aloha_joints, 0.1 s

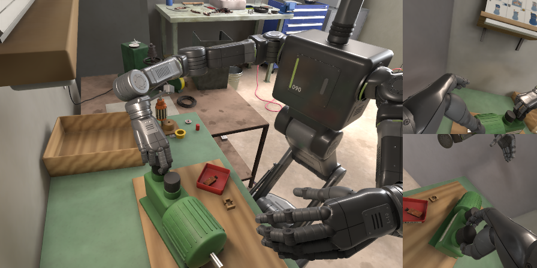R joints 85 19 -75 46 110 -78 -64, 602 -88 181, 0 0 -100, 4 100 0, 40, tips 15 18 125, 24 74 126, 6 74 125, -10 40 66, -22 39 60. L joints 47 29 8 96 65 -84 33, 566 268 349, 20 -79 -58, -97 -11 -20, 96, tips 15 12 123, 21 -106 124, 4 -106 125, -13 -107 122, -28 -104 102. Torso joints 319. Base. Camera 831 371 670, -51 -62 -60, -80 60 6
[0.829, 0.507, 0.142, 1.667, 1.137, -1.464, 0.577, 1.00, 0.015, 0.012, 0.123, 0.021, -0.106, 0.124, 0.004, -0.106, 0.125, -0.013, -0.107, 0.122, -0.028, -0.104, 0.102, 1.492, 0.328, -1.307, 0.809, 1.918, -1.363, -1.112, 0.42, 0.015, 0.018, 0.125, 0.024, 0.074, 0.126, 0.006, 0.074, 0.125, -0.010, 0.040, 0.066, -0.022, 0.039, 0.060, 0.319, 0.000, 0.000, 0.000]

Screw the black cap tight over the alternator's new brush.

[0.828, 0.507, 0.142, 1.668, 1.138, -1.465, 0.577, 1.00, 0.015, 0.012, 0.123, 0.021, -0.106, 0.124, 0.004, -0.106, 0.125, -0.013, -0.107, 0.122, -0.028, -0.104, 0.102, 1.487, 0.363, -1.312, 0.884, 1.893, -1.308, -1.006, 0.25, 0.015, 0.025, 0.124, 0.024, 0.070, 0.125, 0.006, 0.071, 0.124, -0.010, 0.040, 0.066, -0.021, 0.039, 0.060, 0.319, 0.000, 0.000, 0.000]
